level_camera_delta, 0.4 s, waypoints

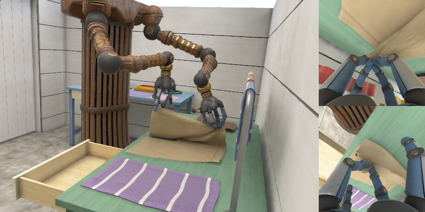R 49 329 1485, 0 100 0, 91 0 -41, 1, tips 0 -23 178, 115 0 177, 0 -2 178, -116 0 177. L 360 399 1354, 43 90 -6, -83 42 37, 4, tips 0 14 175, 8 2 172, 0 -9 173, -11 0 174. Base. Camera 1343, 2 22 98, 100 -7 0

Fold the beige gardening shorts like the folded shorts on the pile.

R489500479500500501499t500522487i501500500m500465473r500500500 L493501488500500500496t500484490i480498486m500521485r524501483 B500500500
